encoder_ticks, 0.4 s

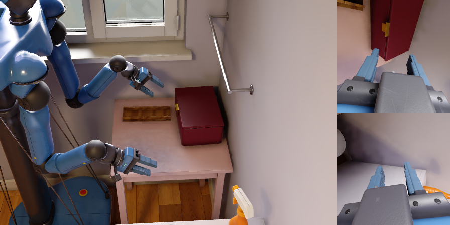R joints 27 -11 143 24 -75 -111, 477 -315 251, 87 1 -49, 49 0 87, 42. L joints -12 1 140 -10 -95 98, 511 165 253, 73 2 -68, 68 1 73, 60. Torso joints 607. Base. Camera 495 -1392 1468, 4 75 -66, 100 -5 0
2351,1918,3674,2326,1192,788,42,1915,2065,3642,1937,966,3160,60,607,0,0,2048

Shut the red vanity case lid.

done
